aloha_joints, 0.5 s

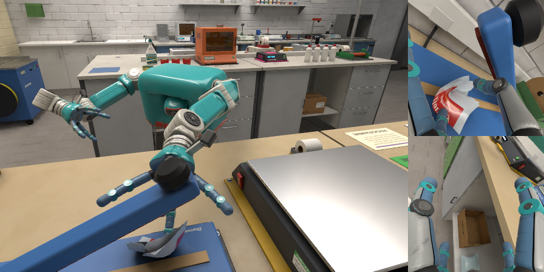R joints 67 30 -20 75 112 -89 42, 519 -53 932, -27 88 -39, 96 24 -12, 126, tips 0 -73 123, 72 0 123, 0 72 123, -72 0 123. L joints 103 45 -112 18 -107 21 56, 833 531 1039, 89 43 -18, 16 9 98, 68, tips 0 4 122, 96 0 108, 0 -77 121, -96 0 108. Torso joints 267. Camera 1039 723 1297, -78 -46 -44, -51 86 0
[1.791, 0.777, -1.956, 0.307, -1.873, 0.364, 0.978, 0.54, 0.000, 0.004, 0.122, 0.096, 0.000, 0.108, 0.000, -0.077, 0.121, -0.096, 0.000, 0.108, 1.178, 0.519, -0.352, 1.309, 1.947, -1.559, 0.733, 1.00, 0.000, -0.073, 0.123, 0.072, 0.000, 0.123, 0.000, 0.072, 0.123, -0.072, 0.000, 0.123, 0.267]

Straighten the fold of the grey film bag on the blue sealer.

[1.789, 0.774, -1.952, 0.299, -1.867, 0.363, 0.969, 0.55, 0.000, 0.004, 0.121, 0.096, 0.000, 0.108, 0.000, -0.079, 0.120, -0.096, 0.000, 0.108, 1.178, 0.519, -0.352, 1.308, 1.947, -1.559, 0.733, 1.00, 0.000, -0.073, 0.123, 0.072, 0.000, 0.123, 0.000, 0.072, 0.123, -0.072, 0.000, 0.123, 0.267]
